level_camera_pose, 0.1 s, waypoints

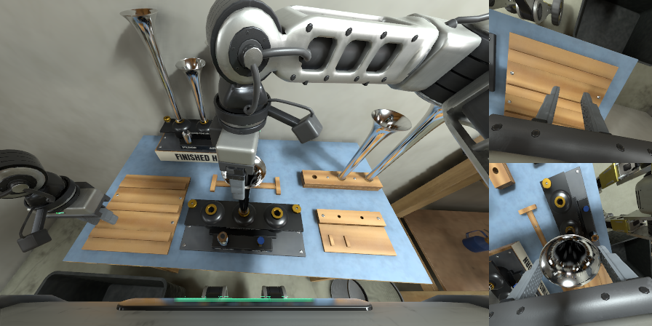R -2 257 182, 0 100 0, -16 0 -99, 86. L -365 420 148, 0 100 0, -100 0 -2, 36. Base. Head 0 52. Camera 519, 0 78 62, 100 0 0
R499564296500600500484500401086 L409605287500600500400500498036 B500500500 E500500

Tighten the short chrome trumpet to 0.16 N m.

R499564296500600500483500401085 E499496
